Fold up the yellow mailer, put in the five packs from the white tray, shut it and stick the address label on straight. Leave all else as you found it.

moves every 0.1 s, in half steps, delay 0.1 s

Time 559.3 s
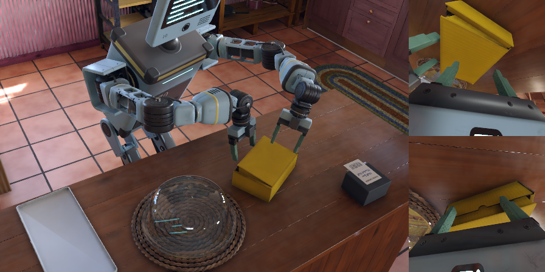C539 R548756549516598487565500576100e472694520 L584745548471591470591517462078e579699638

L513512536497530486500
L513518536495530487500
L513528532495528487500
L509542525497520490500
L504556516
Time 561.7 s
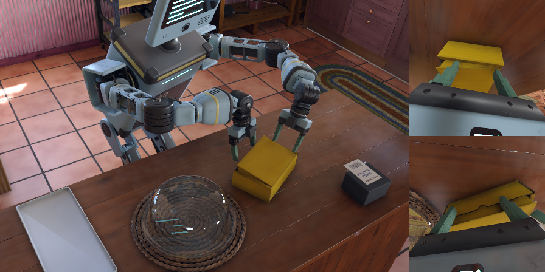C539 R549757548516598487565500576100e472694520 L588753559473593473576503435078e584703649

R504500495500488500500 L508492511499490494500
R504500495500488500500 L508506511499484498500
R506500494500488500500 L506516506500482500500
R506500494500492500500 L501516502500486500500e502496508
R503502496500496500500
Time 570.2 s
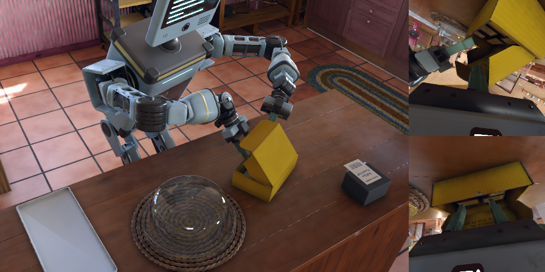C539 R554754544555575464554500584053e466692516 L571736562466533412594520471000e589716687

R526538486
R526536486e518520508
R525534487
R516520491
hold
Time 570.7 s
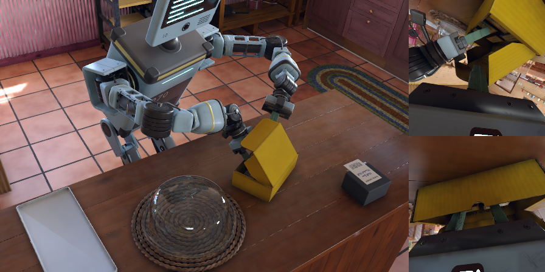C539 R562763540555575464554500584053e471698518 L572735561466532412594520471000e590716686

hold
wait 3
R497500499
hold
R498500501
hold
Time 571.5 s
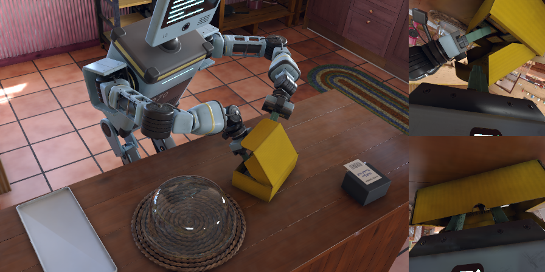C539 R561764540555575464554500584053e471699518 L572735561466533412594520471000e590716686

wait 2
R502502499
R505506497
R507510496
R506510494
R506510494
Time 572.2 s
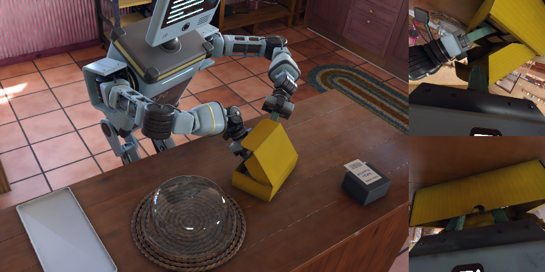C539 R562765540555575464554500584053e471700518 L572735561466533412594520471000e590716686

R507508496
R505508497
R505508497
R507508496
R507508496
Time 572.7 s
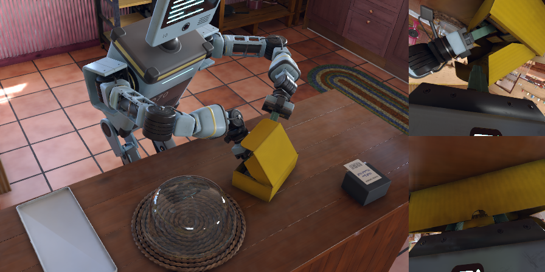C539 R564767539555575464554500584053e472702518 L572735561466533412594520471000e590716686

R504508495
hold
R502502499
hold
hold
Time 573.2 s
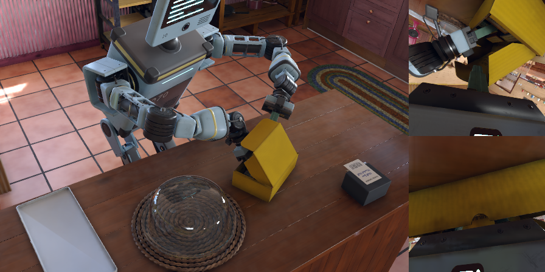C539 R565769538555575464554500584053e473703519 L572735561466533412594520471000e590716686

R498500501500500500497
hold
hold
hold
hold
R500500500500500500497
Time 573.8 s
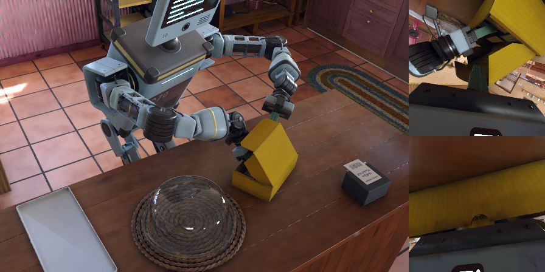C539 R565769538555575464554500584050e473703519 L572735561466533412594520471000e590716686

hold
R500500500500500500497
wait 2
R502500499
R507498496
R512498493
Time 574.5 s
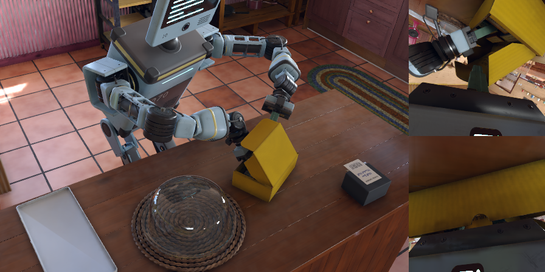C539 R565769538555575464554500584046e473703519 L572735561466533412594520471000e590716686

R514498492
R510498493
R505498497
hold
hold
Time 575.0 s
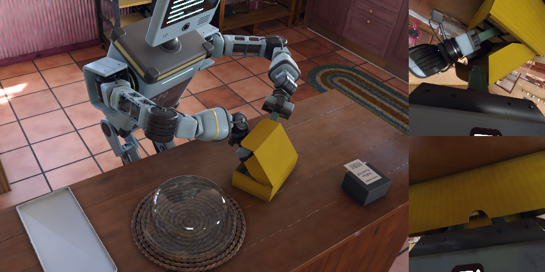C539 R568768536555575464554500584046e474703519 L572735561466533412594520471000e590716686

R500498500500500500507
hold
hold
hold
hold
R489486506e495482498
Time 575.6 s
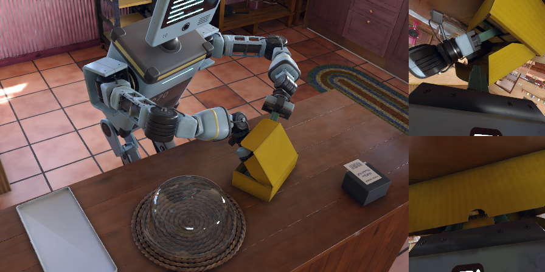C539 R568768536555575464554500584053e474703519 L572735561466533412594520471000e590716686

R475466516
R463458524
R456460528
R455460526
R460456526e483466498
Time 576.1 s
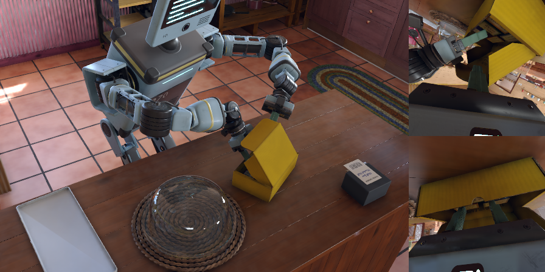C539 R559759542555575464554500584053e470697517 L572735561466533412594520471000e590716686

R463454524e485462501
R465456523e485466501
R476468515
R489490506
hold
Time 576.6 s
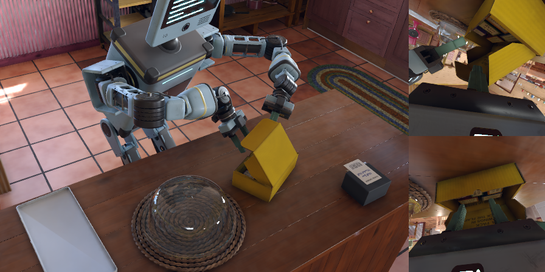C539 R550749547555575464554500584053e465688517 L572735561466533412594520471000e590716686

hold
R495498503506500511540 L492518506
R488494507513500520540 L484536513
R484492509516500525540 L482542517
R484494509517500527531 L485536519
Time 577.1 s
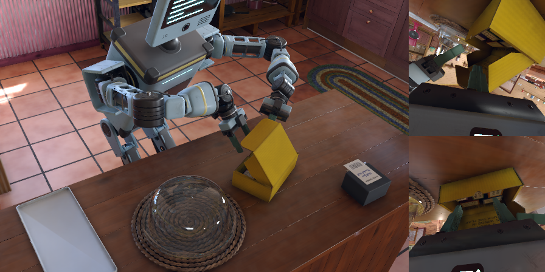C539 R549748548547583469555500584077e465688517 L570740563466533412594520471000e589718687

R484494509516500525500 L507510542e493502542
R484494509516500525500 L531482563503500501500e488492563
R484492509516500525500 L551472545511498503500e493482538
R484492509516500525500 L563476512521494509500e502472499
R483494507518500525500 L569480485527492513500e509466466
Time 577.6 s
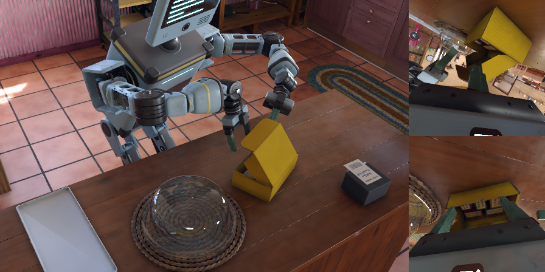C539 R544746551525595483555500584101e466687518 L576739574466537413594524474000e588718697

R485496506517500523500 L567482473529492512540
R491496505509500513500 L561484465531492511540
L552488456531490511540
L530496441529490512540
L510504429529490512540e496460400
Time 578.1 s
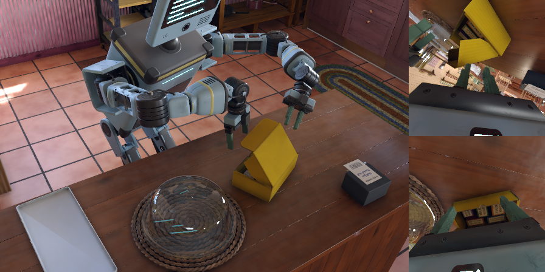C539 R542745552512599493555499584101e467688518 L593735565468556423591540490036e590709683

L494508426531490511540e488462397
L488508427531490511540e481476397
Re501496502 L481518431529490512536e475484395
L477524435528490510500e468488399
L470526436524492510500e463498406
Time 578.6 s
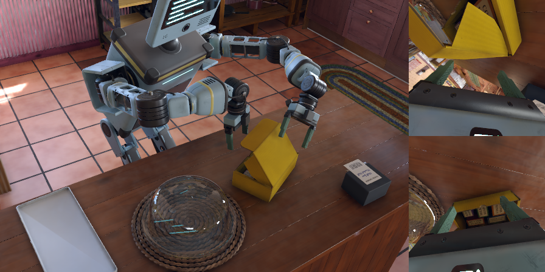C539 R542745552512599492555500584101e467688518 L590738545466571439586551511108e586701654

L464540438520494507500e461512410
L465552444511496503500e467520429
L467560456
L481542476
L492516493
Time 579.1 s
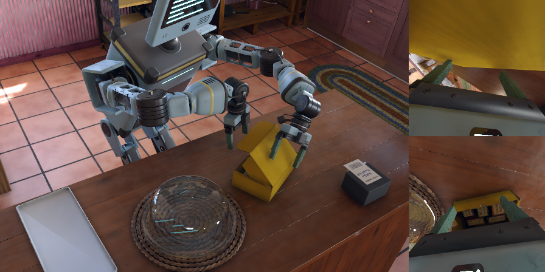C539 R541745552512599492555500584101e467687519 L581751530464577447582553521108e577705633

L498502501
hold
R502498499501500502500
R511482492504500507500 L496500502
R519468485507500512500 L495496503
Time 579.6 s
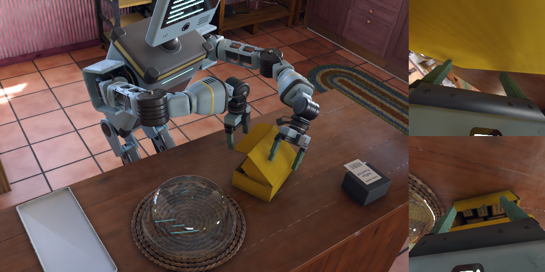C539 R542744552511599493555500584101e468687519 L581751530464576446582553521108e577706632

R518478488505500509500 L495494503
R512498493 L495496503
R509516495 L495498503
R511528494 L497502504504500498500
R512534493498498496500 L499506503
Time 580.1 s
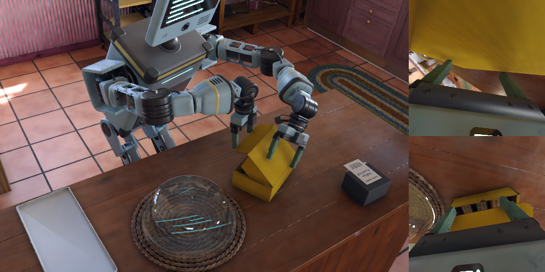C539 R545743549506600496555500583101e471688521 L580750531465576446582553521108e577705634

R512534493497498495500 L499508503505502497500
R512530493496500493500 L496508502504502495500
R516528491496500493500 L496506500504502495500
R519528490496500493500 L496506502
R522524486495498491500e503506501 L496506502504502498500
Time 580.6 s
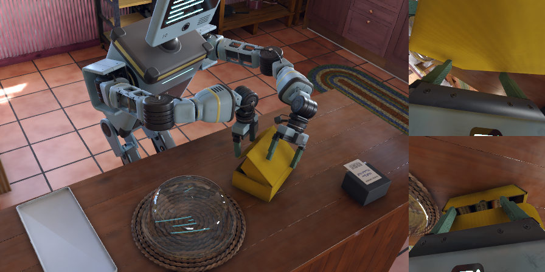C539 R549752547511599493555500583101e473693520 L579751531467579449584550523108e577704632

R524522485494498489500 L496508502504500498500
R524516485494500489500 L496508502504500498500
R516508491
hold
R502502499 L498504501503500501500
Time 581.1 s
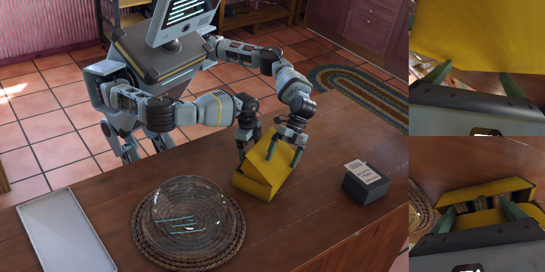C539 R554755544517598489555500584101e473694521 L579751531468580450584548523108e576704632

hold
hold
L497510504509500495500
L497516504516500491500e481484478
R500496500 L497522504514502492500
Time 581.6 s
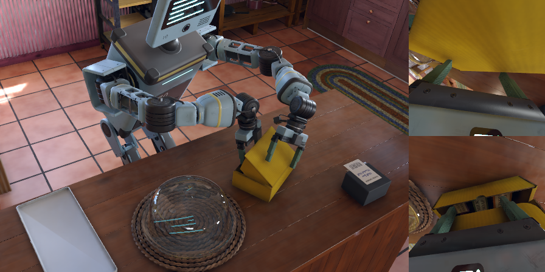C539 R554756544517598489555500584101e473695521 L579752531470583453585546525108e576703631

L495526503
R496492502 L495536503
R495492503 L496540502
R491494505 L496544502
R488494507 L497538499
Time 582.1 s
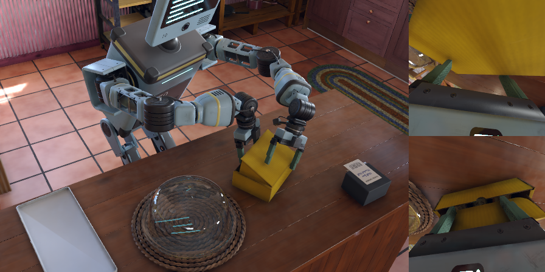C539 R552755545518598490555499584101e473694520 L579756531471585456586543526109e574703629

R479482511 L497530499
R478470510 L497530499
R505474493 L497528499
R532486478 L497528499
R529496482 L497530499
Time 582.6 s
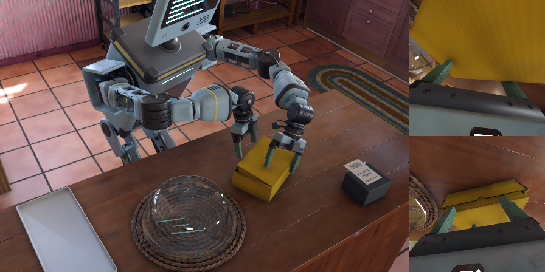C539 R551750545518598489555499584101e470691519 L579759531471585456587542525109e574705628

L497530499
hold
R499500498
L498512501
hold
hold
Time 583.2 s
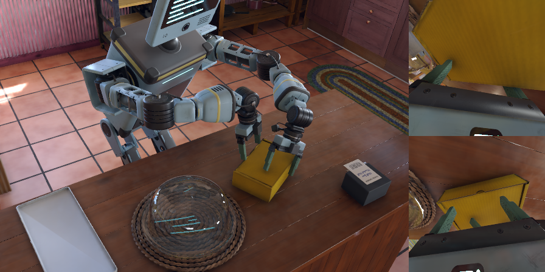C539 R553750544518598489555499584101e472692521 L579762531471585456587542526108e574707628

hold
R505522497
R511542494
R509542495e508516502
R504530498
R500516500
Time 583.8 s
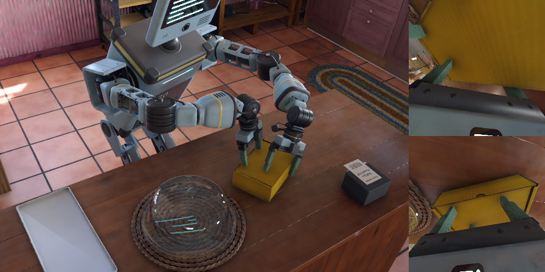C539 R555757543517598489555500584101e474695521 L579762531471585456587543526108e574707628

hold
R500508500500500500500
hold
R498502501 L500504500
R494480497502500499500 L515476494
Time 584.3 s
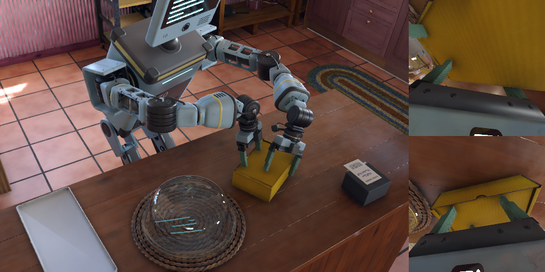C539 R555757543517598488555501584100e474695521 L579762531471585457587542526108e574707628

R489456488501500497462 L532444487502498499500
R490446473 L528434489500504487500
R494454463499500498460 L520450499498510476460e492458498
R499462451499500498460 L525468505497514470460e499458507
R502470444499500498466 L536480508499514469460
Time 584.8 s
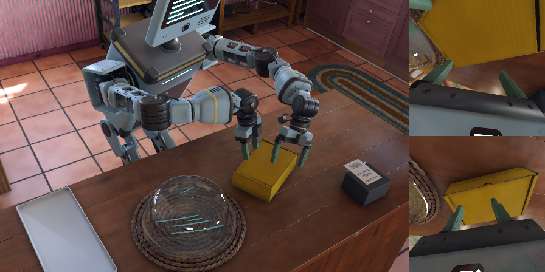C539 R553746536519597487554500584055e470691519 L585749530479588457592532521100e571701625

R503476442 L540492510499514469460
R505476441499500498500 L540498510497514470460
R505476443e489492497 L541502512497514470466
R505476441499500498500 L541500512499514469500
R503476442 L541500512499514469500
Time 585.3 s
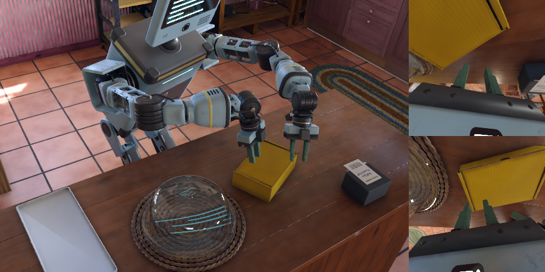C539 R554739520521597487554500584028e466690517 L596748533500590457600503508030e572695629

R503478442497502499500 L540502510497516470500
R505478445 L540500510497516470500
R504480452499500498500 L541500512499514469500
R501490472499500498500 L539502513497514470500
L539502513497514470500
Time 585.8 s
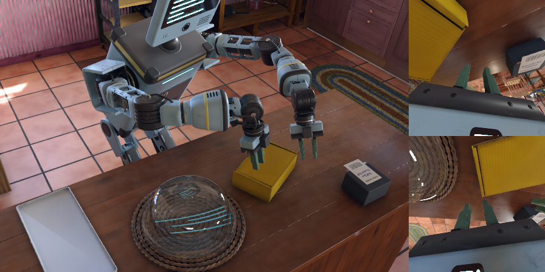C539 R554733506522597486555500584028e466690517 L608748536523586454595471493030e576692635

L541500512497514470500e507486517
L541500512497514470500e506486515
L541502512499514469500
L541502512499514469500
L540500510497514470500e514508522
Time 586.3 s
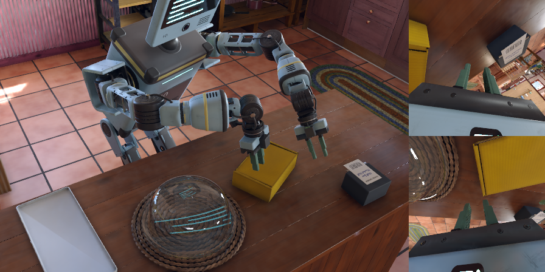C539 R554733506522597486555500584028e466690517 L620748540540575448581444481030e578689640

R500500500 L538502511497514470500e519520531
L539502513497514470500e520522528
L541502512497514470500
L540500510497516470500
L538504511499516469500e515524524
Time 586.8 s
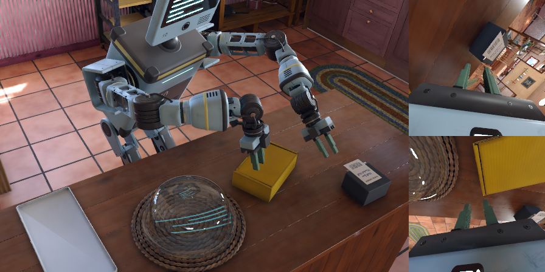C539 R554733506522597486555500584028e466689517 L630748543552562441561425474030e581693646

L540500510497514470500e518532525
L541502512497514470500
L541498512496514468500
L535500511498514471500
L523502506499508482500
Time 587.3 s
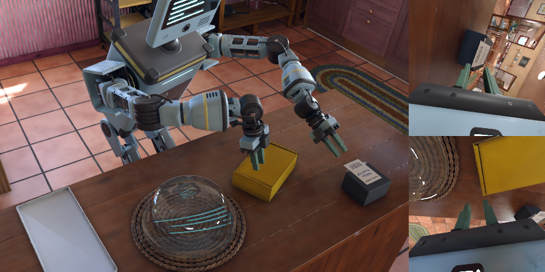C539 R554733506522597486555500583028e466690517 L641749546559544432532410469030e585700652

hold
L500500500
hold
hold
hold
L508516498
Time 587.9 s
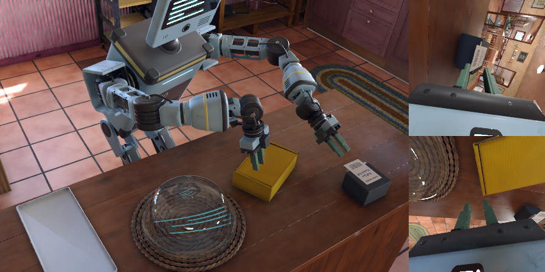C539 R554733506522597486555500583028e466690517 L643749547559541431526409468030e586703653

L517530493
L524530485
L524522478
L524516473
L524510473
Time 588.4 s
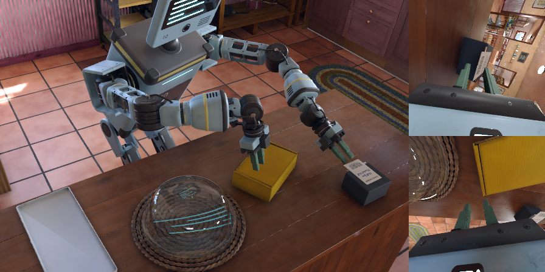C539 R554733506522597486555500583028e466690517 L649756542559541431527409468030e584709645

L516502483
hold
hold
hold
hold
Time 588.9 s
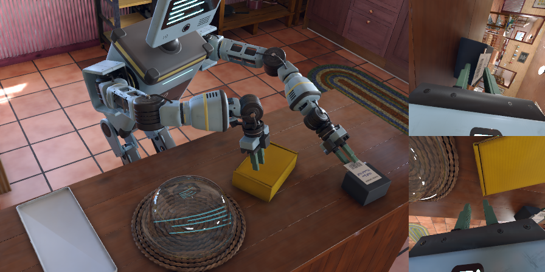C539 R554733506522597486555500584028e466690517 L651756540559541431527409468030e582710641

hold
L500500500500500500470
hold
hold
hold
L500512500501500502500
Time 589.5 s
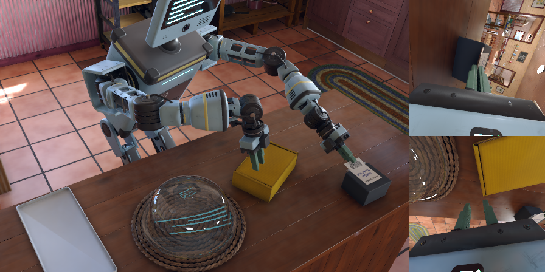C539 R554733506522597486555500583028e466690517 L651754540560540430525408469002e582709642

hold
L497516504497498504500
L495502503490498499500
L495486503485498492500
L493470504483500489500
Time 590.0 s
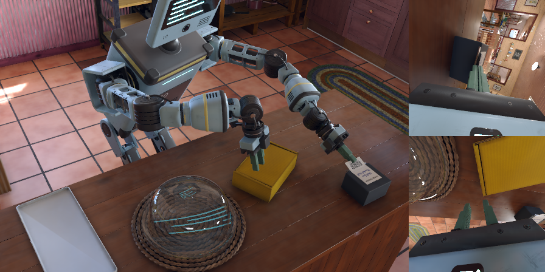C539 R554734506522597486555500583028e466690517 L651753540561533428520406474000e584713645

L494462506480500488500
L497462504480498488500e504530520
L476474502485496490500
L434486504493490495500
L405498505499486498500
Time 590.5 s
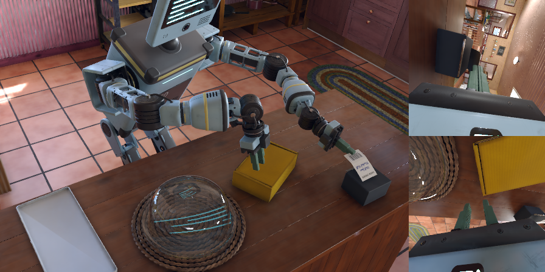C539 R554733506522597486555500584028e466690517 L646744541566515426510401489000e586721652

L399496507499484498500
L398500505500484500500e497500490
L398500505500484500500e494500480
L396498506500484500500e490504473
L396502506500484500500e486508462
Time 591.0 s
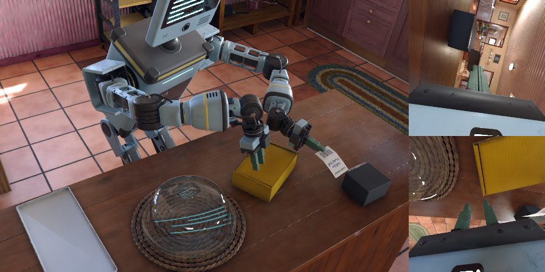C539 R554733506522597486555500583028e466690517 L618743543576514436511401491000e586722653

L398500505500484500500
L398502505502484499500
L398500505502484499500
L396500506500484500500e466510437
L396498506500484500500
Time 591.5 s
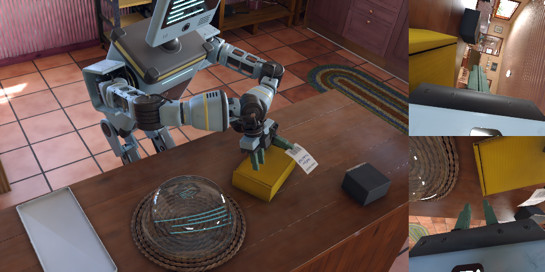C539 R554733506522597486555500583028e466690517 L590743544584514448512401493000e581726641

L395500504500484500500
L412502504501486502500
L438500504500490500500
L457498500500492500500
L461498498e464566483
